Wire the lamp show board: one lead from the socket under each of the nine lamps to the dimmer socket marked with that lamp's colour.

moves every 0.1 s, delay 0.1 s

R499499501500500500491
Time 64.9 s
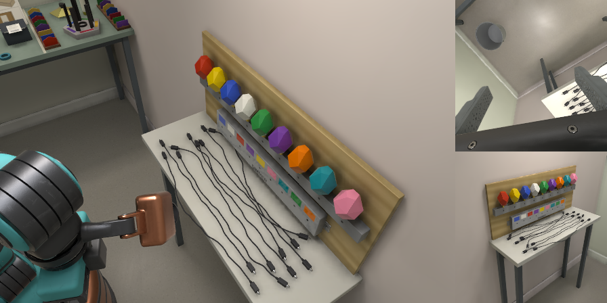C546 R446632307500600500480500598110

R502501504500500499500
R507504508501501497470
R517511516502502495500
R527520524503503492474
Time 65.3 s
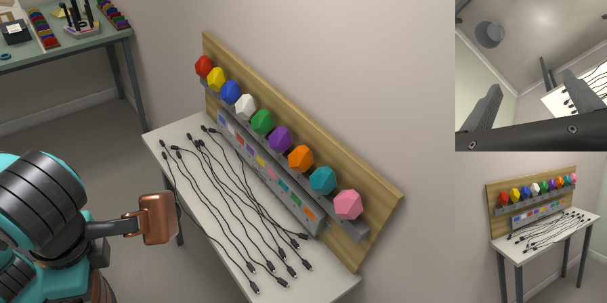C546 R448633309502600501481500598076

R536527532504504489500
R541531537505505487482
R542534538505506486500
R543536538505506486489
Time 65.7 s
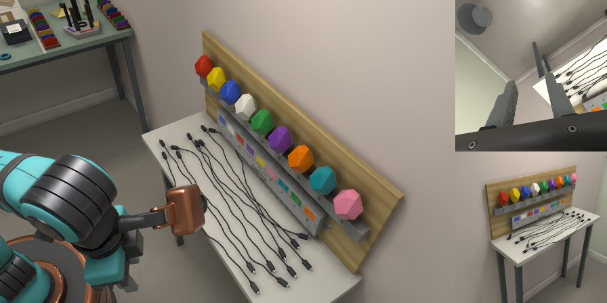C546 R461643319514599505485497599037

R542538538505506487500
R540538538505506487496
R539539538505506487500
R538539538504507487500
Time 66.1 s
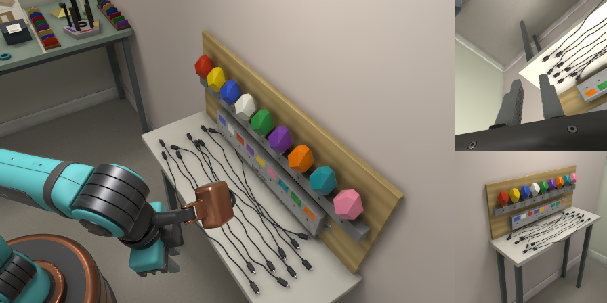C546 R475657332529595509492493599022

R539538538504507487500
R540537539504508488500
R540535540505508489500
R541533541504508489500
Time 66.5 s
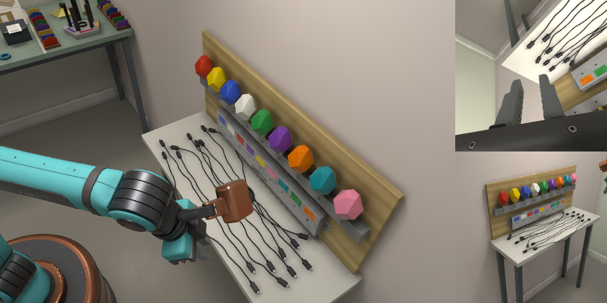C546 R489670345543590511500488599022

R542532540504507489500
R543533538503506489500
R543535536502506488500
R543538534501505488500
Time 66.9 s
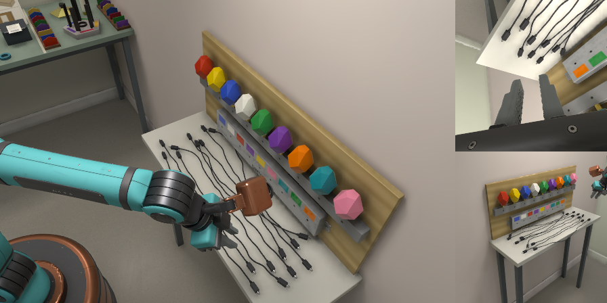C546 R504682359554583511506483598022

R542538532500505487500
R542539531500504487500
R542541530500504487500
R541541529500504486500
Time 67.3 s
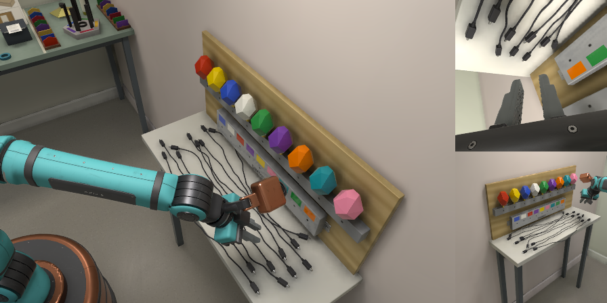C546 R519696370566574508509482598022

R540542529500504487500
R540541528499504487500
R537540526499504488500
R534536523499503488500
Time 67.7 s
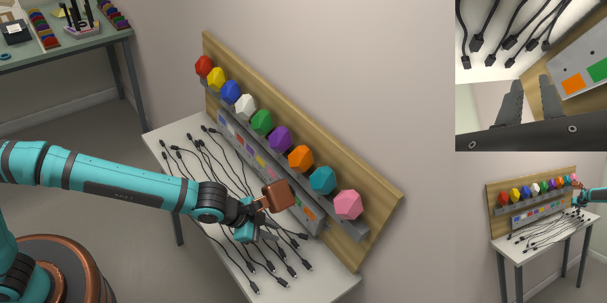C546 R533711380577564504512480597022

R525527518500502491500
R517518513500501494500
R509508508500501496500
hold
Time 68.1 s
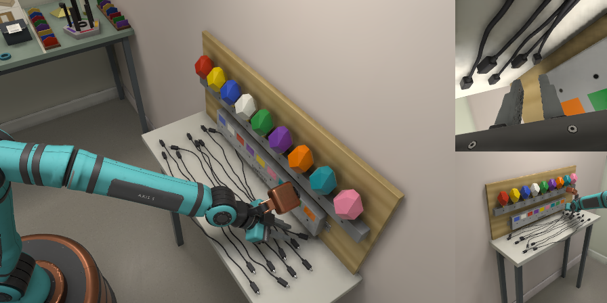C546 R542720386583556501512480597022

hold
R499499500
hold
hold
R502500501
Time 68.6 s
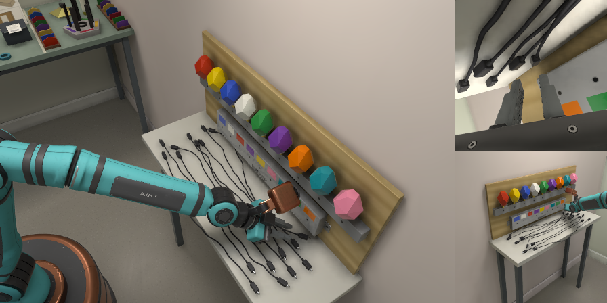C546 R542721387584555501512479597022

R507502502
R515507503500501500500
R523511504500502500500
R527515505
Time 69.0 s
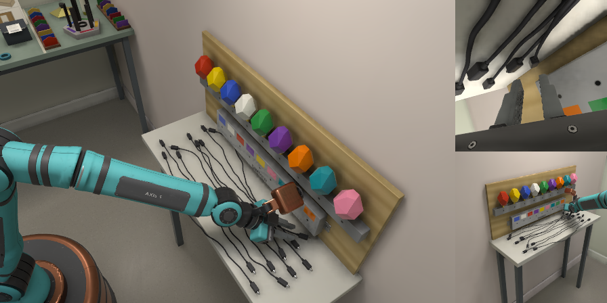C546 R546723387584555500513479597022

R525514505500502500500
R517513504
R509508503
R503504501
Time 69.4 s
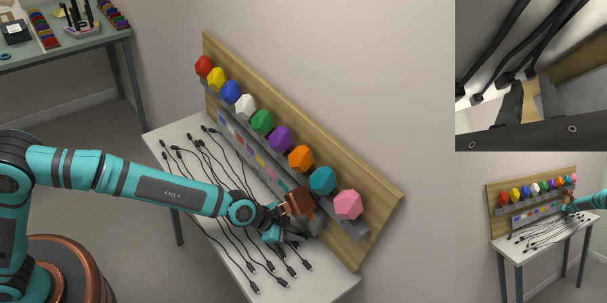C546 R553728389584555499515479597022

hold
R499500500
hold
hold
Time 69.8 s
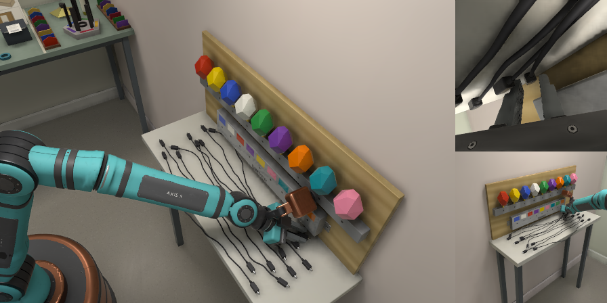C546 R554729389584555499515479597022

R499499501500500500478
hold
hold
hold
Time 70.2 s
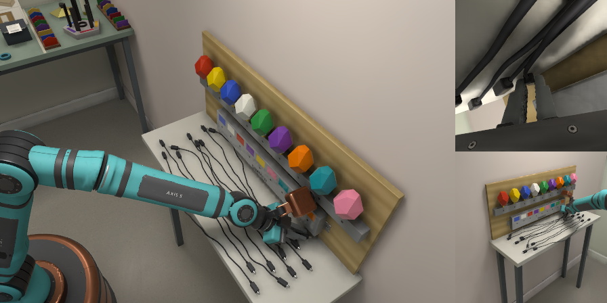C546 R554729389584555499515479597011

hold
R497497499
R495494497
R487488493
R477482489
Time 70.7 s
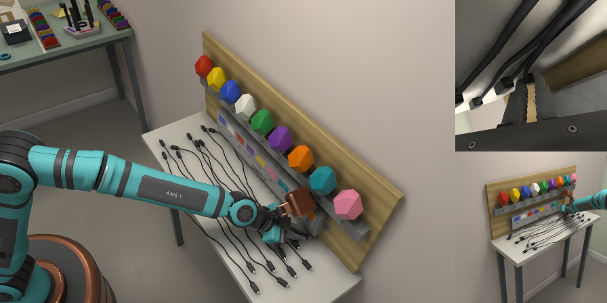C546 R554729389584555499515479597011

R471476488
R472472489501499500500
R480468492502498501500
R489463496503497501500
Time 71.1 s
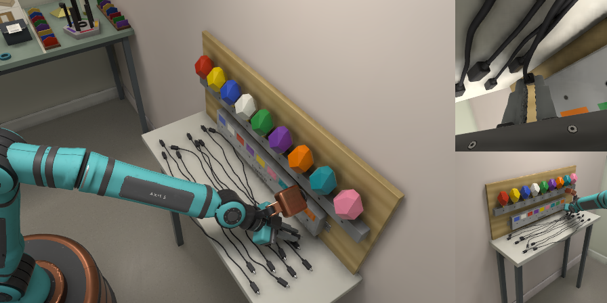C546 R546722385584555499515479597011

R494460499503496501500
R496456502504495501500
R495452505506493501500
R494456508509490502500
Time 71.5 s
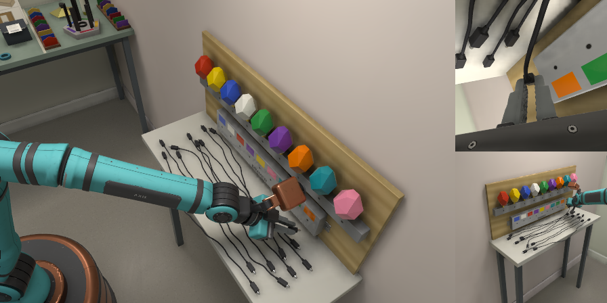C546 R543709384583556504511476596011

R491466512511486503500
R488484516513483504500
R486505521515482504500
R484523524516481503500
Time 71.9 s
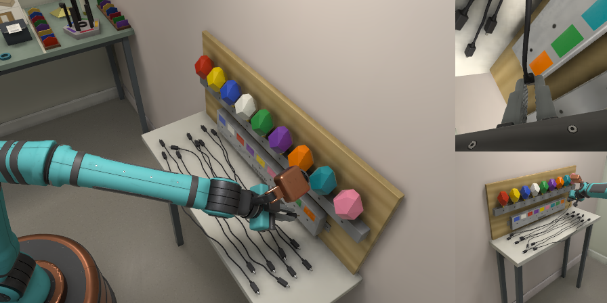C546 R540697387579558523499465594011

R483533526516481503500
R483531527516482503500
R483524527517482502500
R486516526518483502500
